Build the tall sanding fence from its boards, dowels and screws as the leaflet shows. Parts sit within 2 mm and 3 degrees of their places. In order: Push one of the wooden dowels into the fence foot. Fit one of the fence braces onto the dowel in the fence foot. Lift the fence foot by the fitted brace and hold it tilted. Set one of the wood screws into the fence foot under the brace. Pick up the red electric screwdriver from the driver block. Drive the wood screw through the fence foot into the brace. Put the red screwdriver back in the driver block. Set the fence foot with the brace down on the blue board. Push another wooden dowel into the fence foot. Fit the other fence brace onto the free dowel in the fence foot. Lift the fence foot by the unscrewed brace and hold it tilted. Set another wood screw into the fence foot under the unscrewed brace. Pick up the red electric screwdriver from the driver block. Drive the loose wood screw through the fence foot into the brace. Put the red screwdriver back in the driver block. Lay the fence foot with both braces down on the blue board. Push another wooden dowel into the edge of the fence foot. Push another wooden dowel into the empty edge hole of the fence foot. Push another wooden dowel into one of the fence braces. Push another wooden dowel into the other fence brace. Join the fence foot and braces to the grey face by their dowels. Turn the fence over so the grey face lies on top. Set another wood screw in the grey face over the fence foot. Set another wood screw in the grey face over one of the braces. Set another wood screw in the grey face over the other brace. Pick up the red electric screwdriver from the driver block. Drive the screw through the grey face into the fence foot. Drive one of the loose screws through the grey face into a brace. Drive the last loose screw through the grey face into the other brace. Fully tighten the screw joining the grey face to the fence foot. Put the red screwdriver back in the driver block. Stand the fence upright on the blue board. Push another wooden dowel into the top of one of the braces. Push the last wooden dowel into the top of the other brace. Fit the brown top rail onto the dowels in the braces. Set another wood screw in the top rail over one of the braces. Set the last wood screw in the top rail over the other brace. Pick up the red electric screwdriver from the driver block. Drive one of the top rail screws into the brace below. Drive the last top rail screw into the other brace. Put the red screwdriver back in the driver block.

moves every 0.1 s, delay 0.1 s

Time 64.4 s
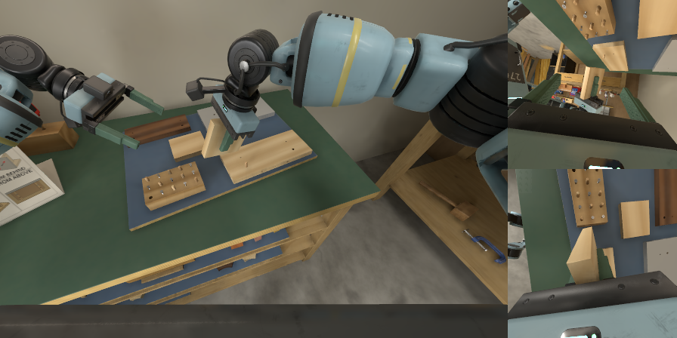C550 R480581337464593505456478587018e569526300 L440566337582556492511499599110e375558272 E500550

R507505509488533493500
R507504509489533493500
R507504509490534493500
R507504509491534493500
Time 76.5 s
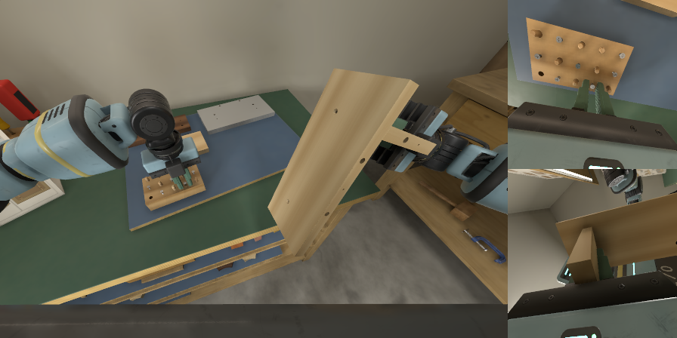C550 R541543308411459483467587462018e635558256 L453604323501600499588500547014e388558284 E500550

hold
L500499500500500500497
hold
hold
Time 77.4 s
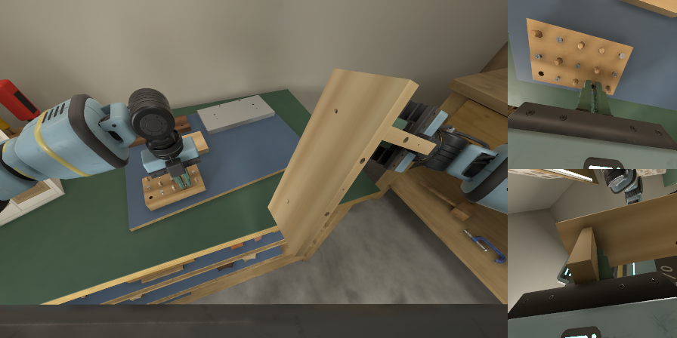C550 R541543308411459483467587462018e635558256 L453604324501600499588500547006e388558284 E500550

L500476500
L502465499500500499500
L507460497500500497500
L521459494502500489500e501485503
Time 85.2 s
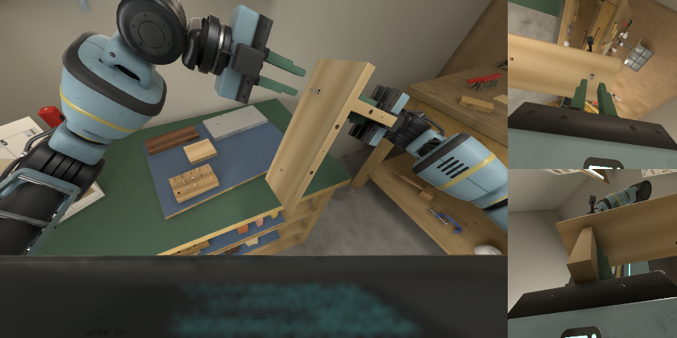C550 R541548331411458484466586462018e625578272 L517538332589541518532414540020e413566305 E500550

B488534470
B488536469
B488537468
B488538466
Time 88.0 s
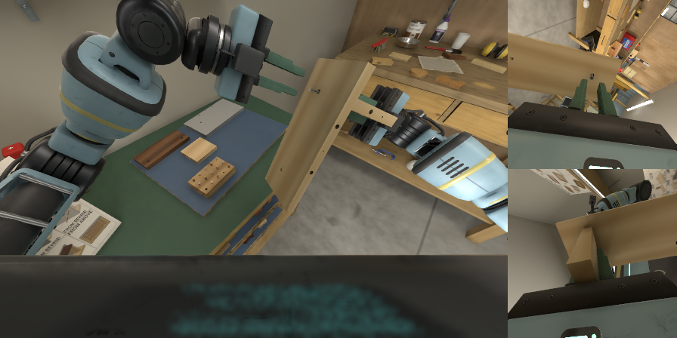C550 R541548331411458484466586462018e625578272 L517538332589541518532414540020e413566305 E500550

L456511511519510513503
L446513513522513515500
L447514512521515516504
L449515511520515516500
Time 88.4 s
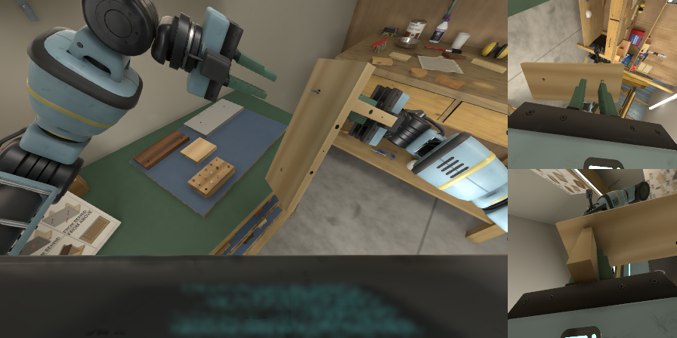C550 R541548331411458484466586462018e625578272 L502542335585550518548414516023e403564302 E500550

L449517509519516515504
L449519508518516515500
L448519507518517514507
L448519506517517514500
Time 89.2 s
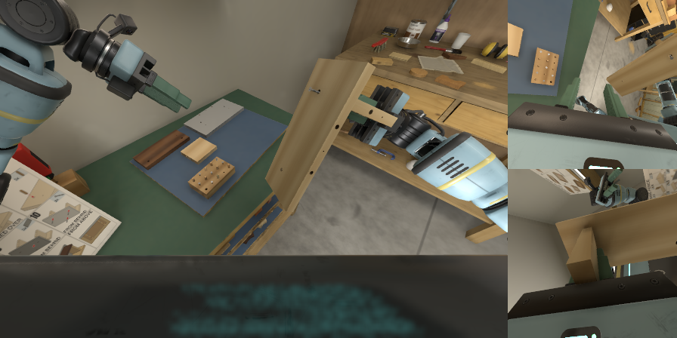C550 R541548331411458484466586462018e625578272 L458557341565575513568451445044e382562288 E500550

L448519506513520513505
L448519506512521513500
L448518505512522513503
L448517504511522513500
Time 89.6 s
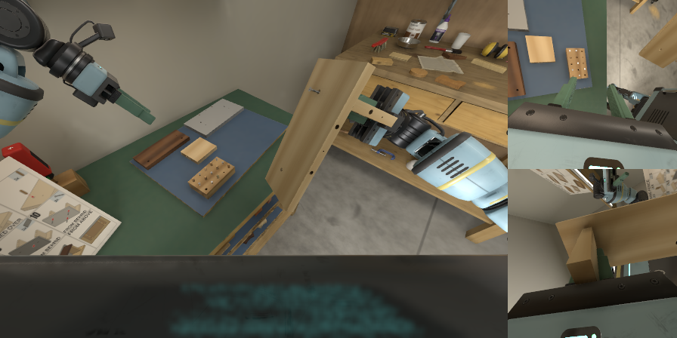C550 R541548331411458484466586462018e625578272 L435566344554584511554476419056e375561282 E500550

L447516504510522513503
L446514502508521512500e487488487
L446512501507521511500e486484486
L445509500507521511500
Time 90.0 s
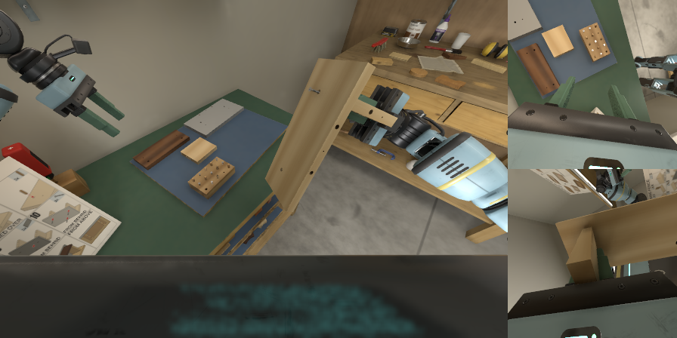C550 R541548331411458484466586462018e625578272 L412573345541591508527496404062e370559276 E500550

L446508499506521511500
L446507498505521510500
L446507498504521510500
L445507498504521510500
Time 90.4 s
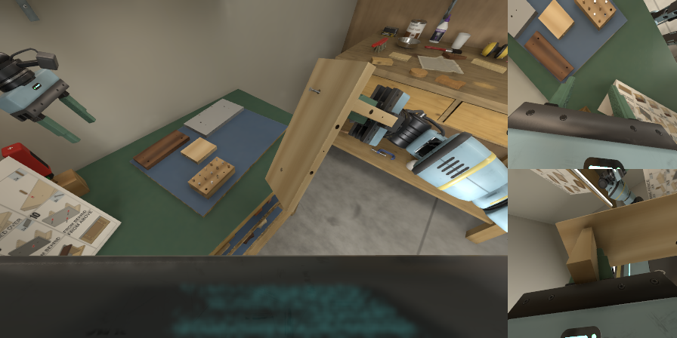C550 R541548331411458484466586462018e625578272 L389576344529596505496507400062e366555272 E500550

L445507499504521510500
L445507499503521510500
L445506498502521510500
L445506498501522510500
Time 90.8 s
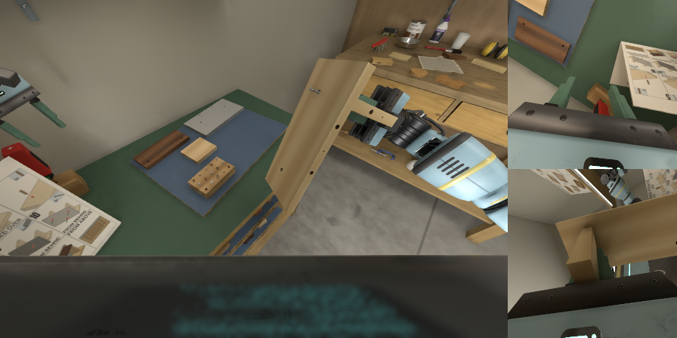C550 R541548331411458484466586462018e625578272 L365579343517599503464509407062e365552271 E500550

L445507499500522510500
L447509499500521509500
L453510499500519508500
L471507500500512506500
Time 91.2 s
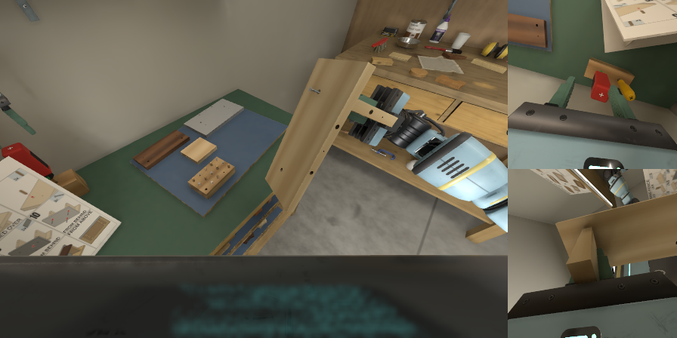C550 R541548331411458484466586462018e625578272 L341583342505600500436503423062e367548273 E500550

L490503501
L499501502
hold
L501500501500500500500
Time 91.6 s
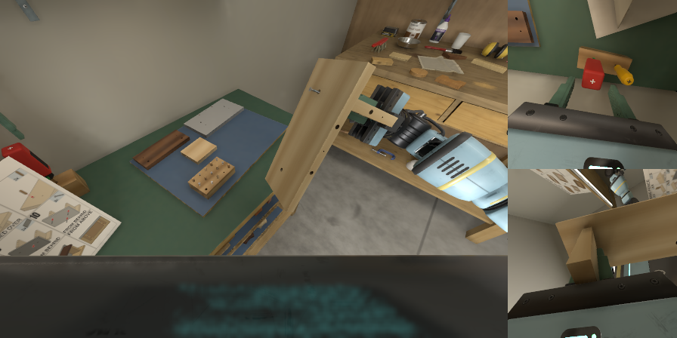C550 R541548331411458484466586462018e625578272 L334585342500600500428500430062e368547275 E500550

hold
hold
hold
L500512499500499499500
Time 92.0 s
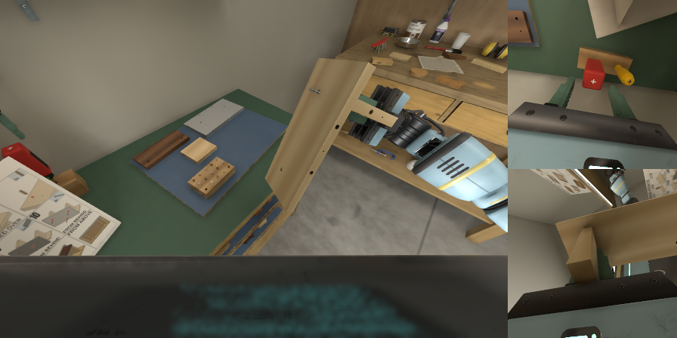C550 R541548331411458484466586462018e625578272 L334585342500600500428500430062e368547275 E500550

L501525498499498498500
L500533499
L500535500
L501537500e498512495
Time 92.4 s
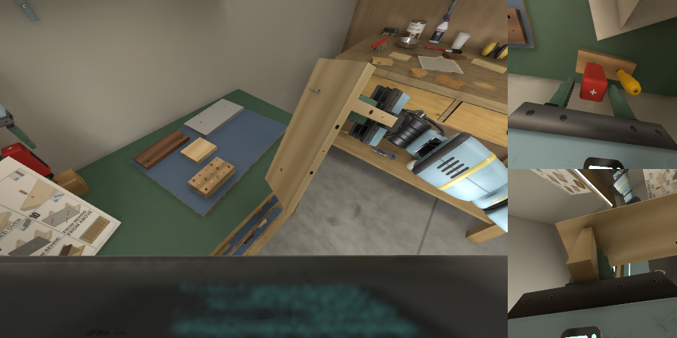C550 R541548331411458484466586462018e625578272 L334596342502600499430500429062e368551275 E500550

L501535499
L501527499
L500517499
L500508500
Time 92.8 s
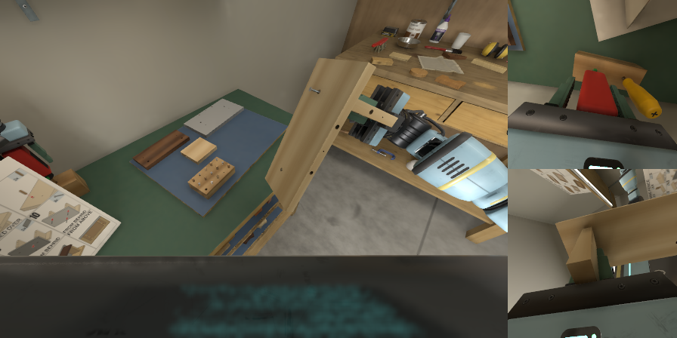C550 R541548331411458484466586462018e625578272 L335609341501600499430500429062e368556273 E500550

hold
hold
L500501500500500500460
L500501500500500500460
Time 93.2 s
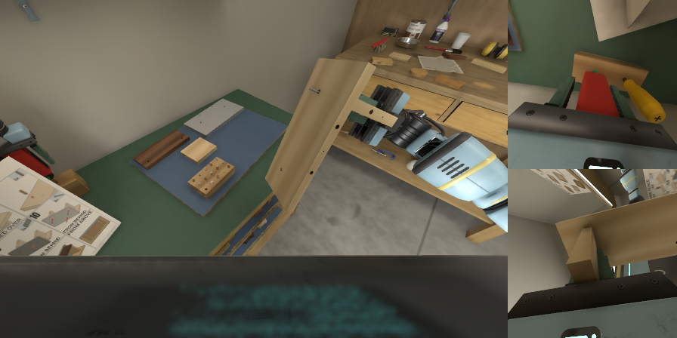C550 R541548331411458484466586462018e625578272 L334610341501600499430500429062e368557273 E500550

L500501500500500500460
L501501501500500499460
L501501501500500499490
L501501501500500500490
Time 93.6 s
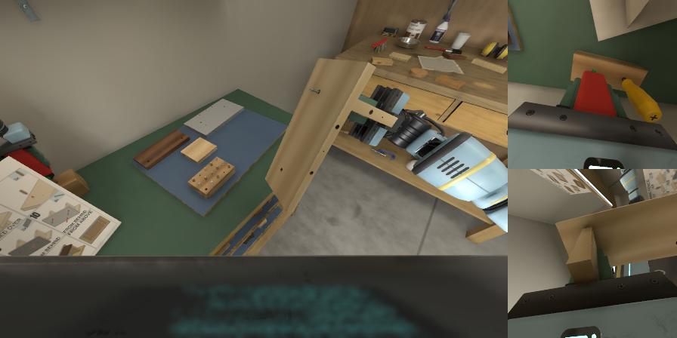C550 R541548331411458484466586462018e625578272 L334610341501600499430500429042e368557273 E500550

L502501501500500500490
hold
L501501501
hold
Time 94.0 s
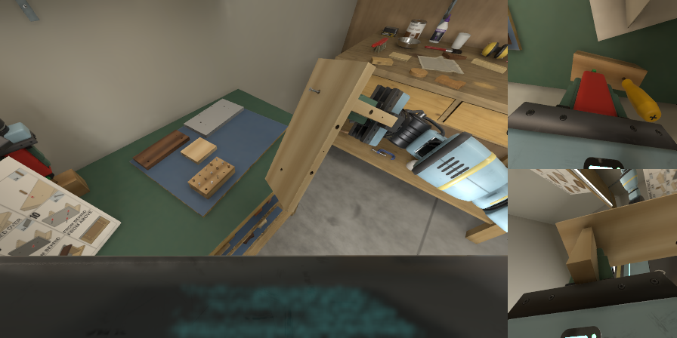C550 R541548331411458484466586462018e625578272 L334610341500600498430499428042e368557273 E500550

hold
hold
hold
hold
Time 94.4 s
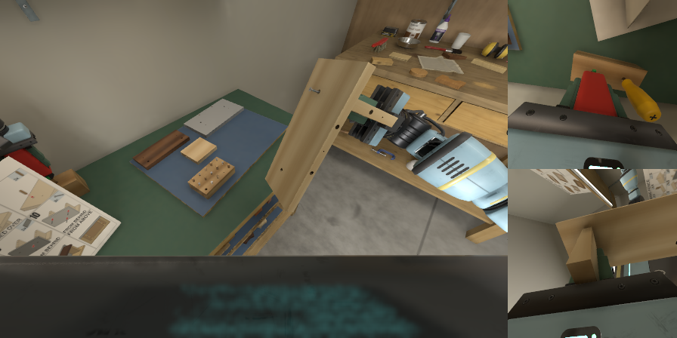C550 R541548331411458484466586462018e625578272 L334610341501600498430499428042e368557274 E500550

hold
hold
hold
hold
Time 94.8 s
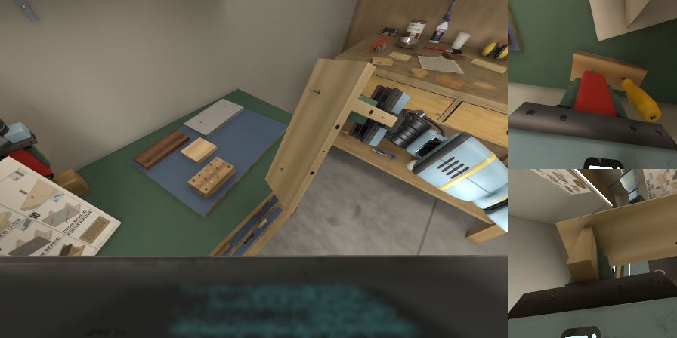C550 R541548331411458484466586462018e625578272 L334610341501600498430499428042e368557274 E500550

hold
hold
hold
hold
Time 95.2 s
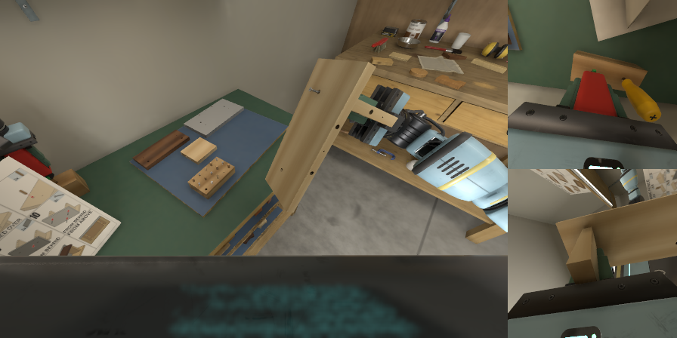C550 R541548331411458484466586462018e625578272 L334610341501600498430499428042e368557274 E500550

hold
hold
hold
hold
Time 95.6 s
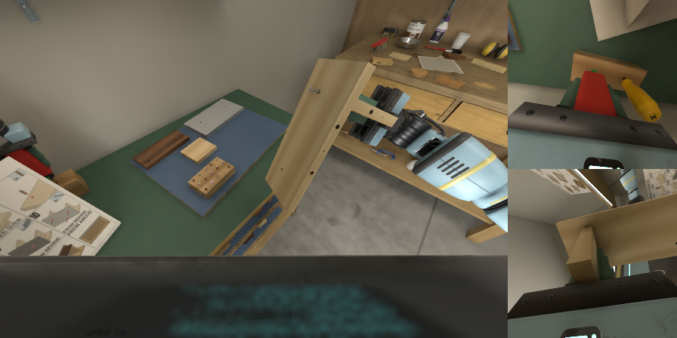C550 R541548331411458484466586462018e625578272 L334610341501600498430499428042e368557274 E500550

hold
hold
hold
hold
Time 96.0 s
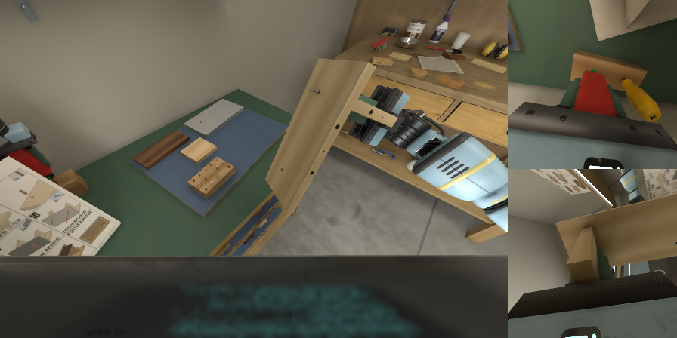C550 R541548331411458484466586462018e625578272 L334610341500600498430499428042e368557274 E500550

hold
hold
L501486501
L501471501
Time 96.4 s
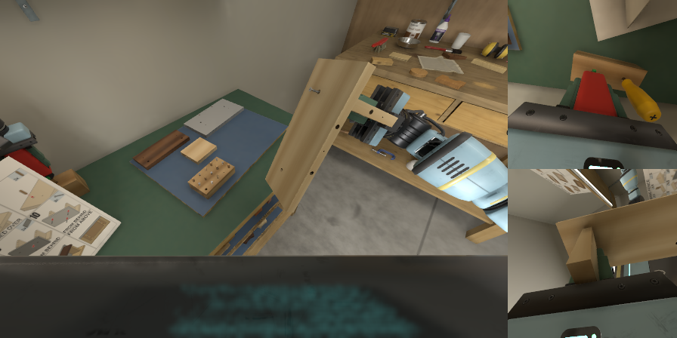C550 R541548331411458484466586462018e625578272 L334610341501600498430499428042e368557273 E500550

L501461501
L502462500502500499500
L510464499502498496500
L522468499502495492500
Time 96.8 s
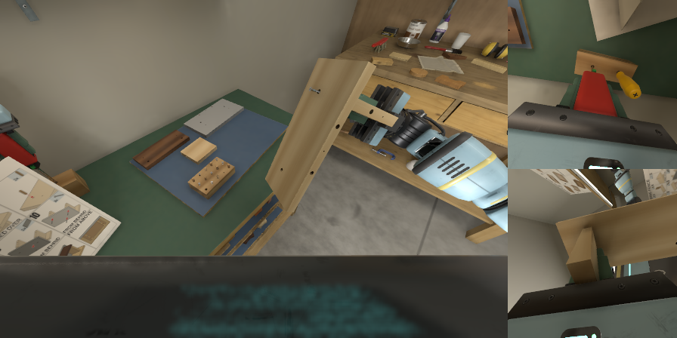C550 R541548331411458484466586462018e625578272 L335595341501600499430500428042e367552274 E500550

L538482497502492488500
L552496495501490484500
L557499494500489482500
L558493494500489482500e492506482
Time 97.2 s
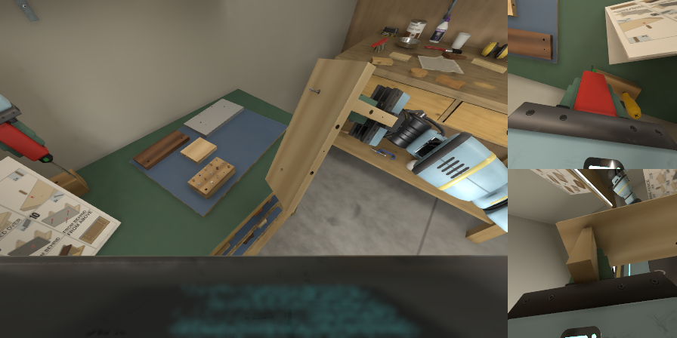C550 R541548331411458484466586462018e625578272 L353588340520598503441514421042e365553269 E500550

L557488494500489483500
L557485493499490484500
L556484493498491484500
L555481494498491484500
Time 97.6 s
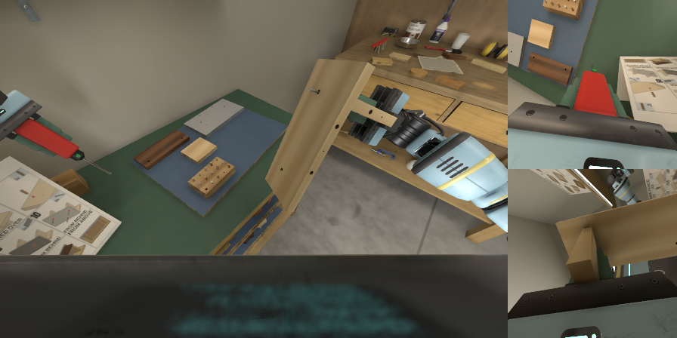C550 R541548331411458484466586462018e625578272 L377583338542591507459526413042e361555262 E500550

L555480494498491484500
L555480494497492484500e497501493
L554480493497492484500
L554480494496492484500
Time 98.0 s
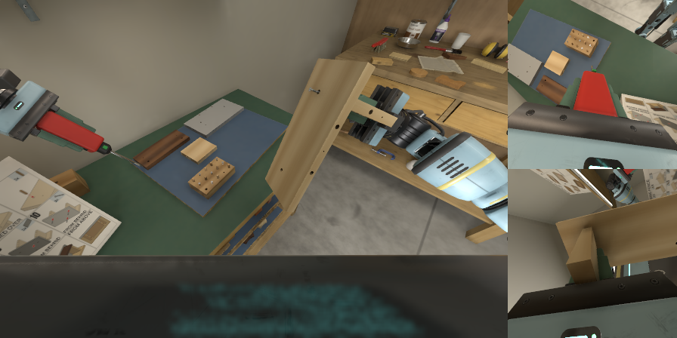C550 R541548331411458484466586462018e625578272 L401575336560579510476530408042e360556258 E500550

L555479494496493483500
L555480494496493483500
L554479494496493484500
L554478494495494484500e503505505
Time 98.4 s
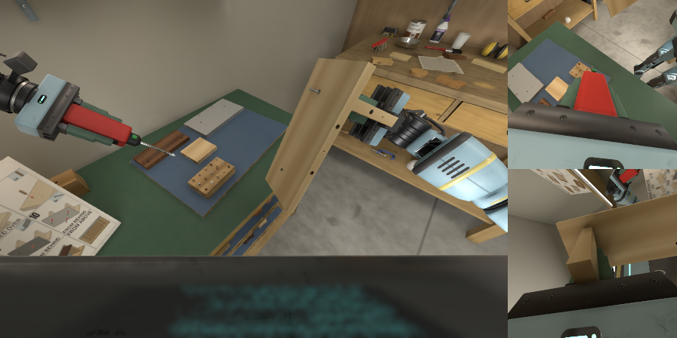C550 R541548331411458484466586462018e625578272 L424567333575564514494528404042e360558258 E500550

L554478494495495483500e505506508
L554478494495495484500e507508510
L552476494495495486500e509508515
L550473494496497488500e511506519
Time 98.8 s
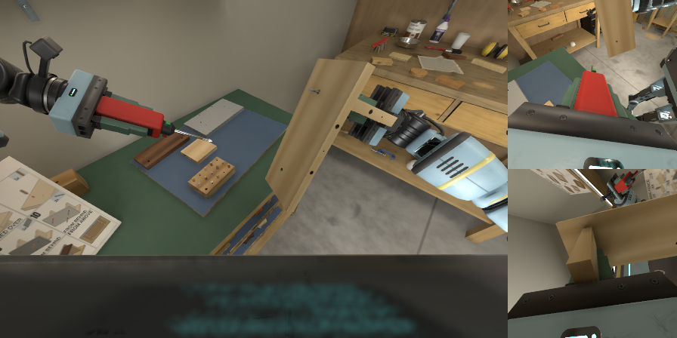C550 R541548331411458484466586462018e625578272 L447558331587547516507520402042e362561262 E500550

L548471494497498491500e513503524
L545467493498498494500e515497528
L542465492e517491531
L540462492501500500500e521484534
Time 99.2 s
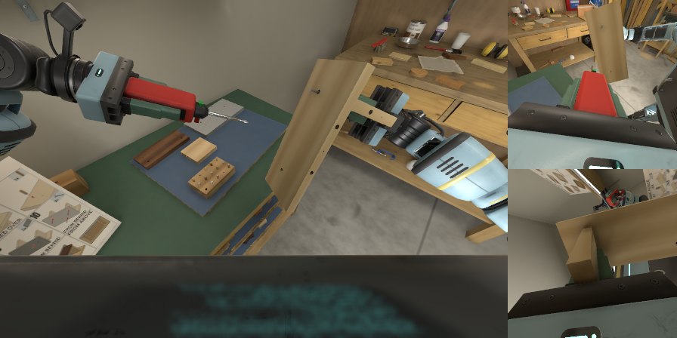C550 R541548331411458484466586462018e625578272 L467546328591538517512515402042e368562271 E500550

L538460492502501502500e524477535
L537463493502501503500e526474534
L538469494502501503500
L537476496501501503500
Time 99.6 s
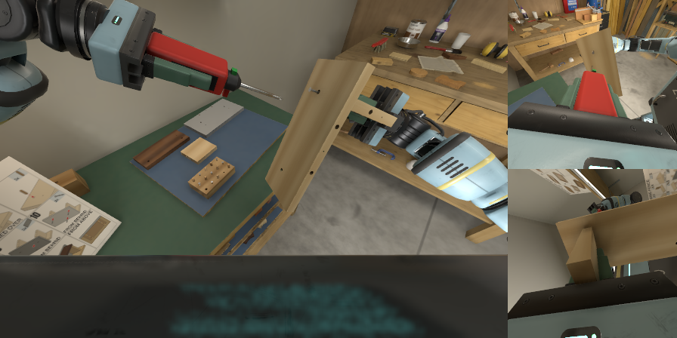C550 R541548331411458484466586462018e625578272 L484529326590541517510517402042e378553286 E500550

L525487498
L509496499
L500500499
hold
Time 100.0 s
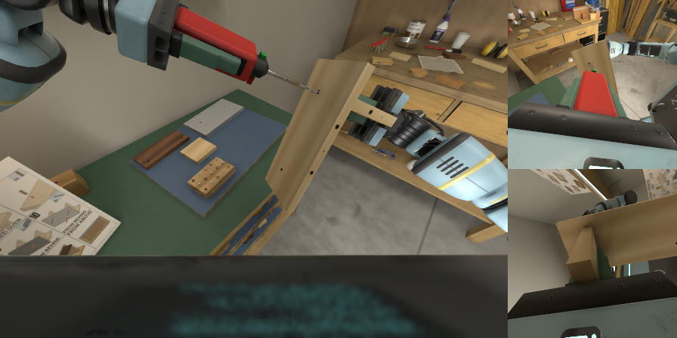C550 R541548331411458484466586462018e625578272 L492525325589543516509518402042e386547294 E500550

L499499500501500500500
hold
hold
hold
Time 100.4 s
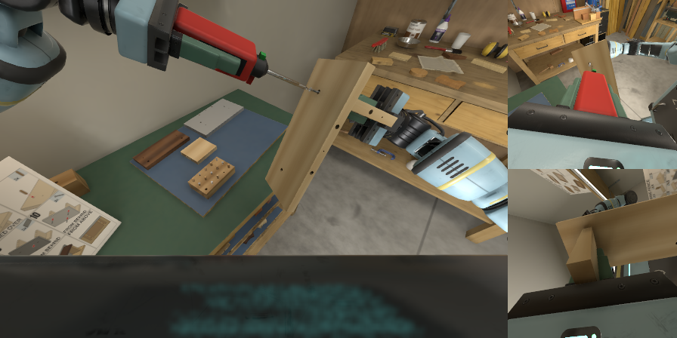C550 R541548331411458484466586462018e625578272 L492525325589542516509518402042e386547294 E500550

L499503501499499499500
L500506503498498499500
L502506503499498499500
L504503502
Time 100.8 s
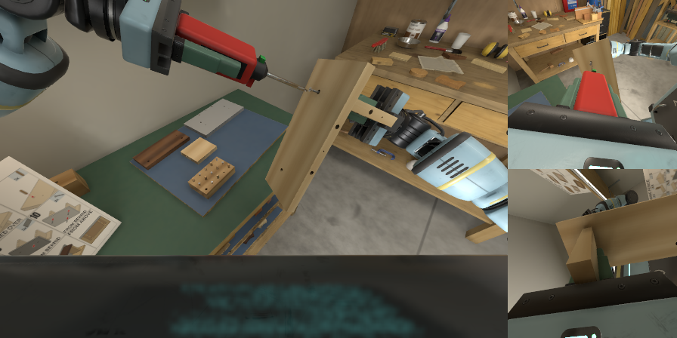C550 R541548331411458484466586462018e625578272 L492527326589542517511517402042e386548294 E500550

L505502500
L505501500
L505502501
L507503501
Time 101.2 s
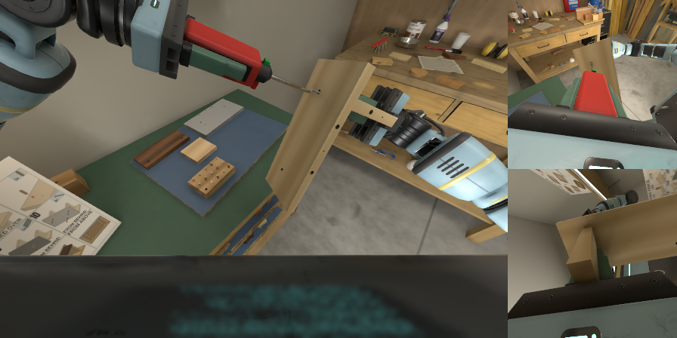C550 R541548331411458484466586462018e625578272 L494528327589542518512517402042e387549295 E500550

L509504501
L511505501
L512506500
L513506500
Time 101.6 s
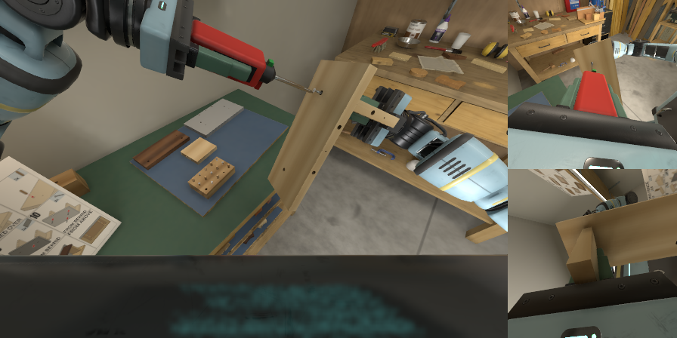C550 R542549332410458485466586462018e626577271 L496529327589542519513517402042e388549295 E500550

L512505500
L504501500
L504501499
hold
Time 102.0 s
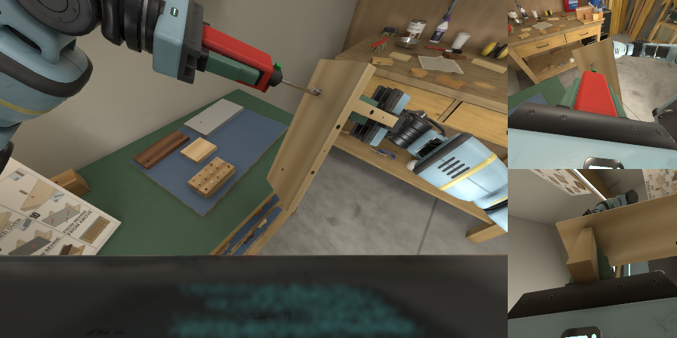C550 R541548331411458484466586462018e625577272 L499530328589542518512517402042e390549297 E500550

L504502500
L505502500
hold
L505502499
